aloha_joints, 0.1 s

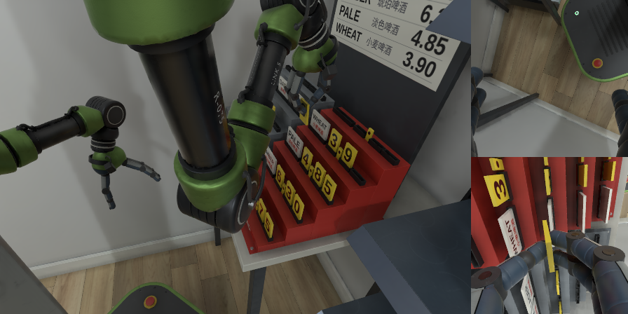R joints -8 7 131 -29 -104 -145, 488 -213 254, 8 4 -100, -75 66 -3, 0, tips 0 -9 145, 12 7 147, -12 8 147. L joints 3 -29 114 2 -110 -40, 241 164 -28, 14 -44 -89, -83 43 -35, 126, tips 0 75 145, 12 -74 147, -12 -74 147. Torso joints 669. Base. Camera -69 -391 549, 65 43 -62, 55 -83 1
[0.060, -0.508, 1.984, 0.036, -1.922, -0.703, 1.00, 0.000, 0.075, 0.145, 0.012, -0.074, 0.147, -0.012, -0.074, 0.147, -0.135, 0.127, 2.290, -0.502, -1.810, -2.527, 0.00, 0.000, -0.009, 0.145, 0.012, 0.007, 0.147, -0.012, 0.008, 0.147, 0.669, 0.000, 0.000, 0.000]

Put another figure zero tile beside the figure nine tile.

[0.058, -0.508, 1.984, 0.036, -1.922, -0.701, 1.00, 0.000, 0.075, 0.145, 0.012, -0.074, 0.147, -0.012, -0.074, 0.147, 0.026, 0.126, 2.391, -0.427, -1.846, -2.680, 0.00, 0.000, 0.004, 0.139, 0.012, -0.004, 0.141, -0.012, -0.003, 0.142, 0.669, 0.000, 0.000, 0.000]
